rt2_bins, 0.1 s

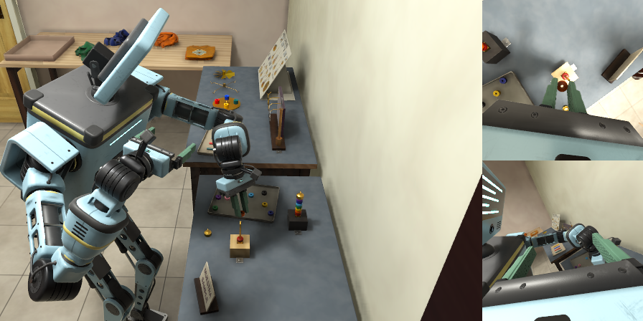R 411 -158 462, 5 100 -7, 99 -5 -14, 110. L 550 -13 157, 27 -15 -95, -47 -88 1, 20. Base. Camera 900 -931 1014, -30 77 -56, 93 37 1

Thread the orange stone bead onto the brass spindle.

0 128 128 128 128 128 128 0 132 122 126 129 128 127 255 128 128 128
